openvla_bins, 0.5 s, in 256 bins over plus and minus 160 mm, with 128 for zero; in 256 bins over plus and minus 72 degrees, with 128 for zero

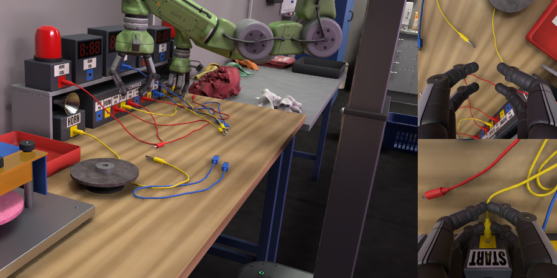R -122 -172 1828, -13 93 34, -35 28 -90, 0, tips 18 -7 144, 18 6 144, -18 11 146, -18 -11 146. L -192 -126 1190, -10 94 32, -99 -4 -17, 27, tips 19 22 147, 18 -21 146, -18 -21 146, -18 21 146. Base. Camera 461, 9 -94 -32

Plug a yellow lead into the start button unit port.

114 124 132 128 128 128 0 128 129 128 128 127 128 128 126 127 128 130 127 128 128 128 128 128 128 55 128 128 128 128 128 128 128 128 128 128 128 128 128 128 128
